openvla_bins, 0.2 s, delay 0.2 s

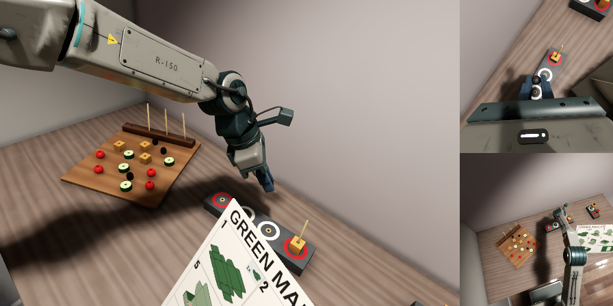R 82 63 560, 43 73 53, -7 61 -79, 17. Base. Camera 547, 8 -79 -61

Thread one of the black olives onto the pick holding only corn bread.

141 138 115 126 149 145 33 128 128 128
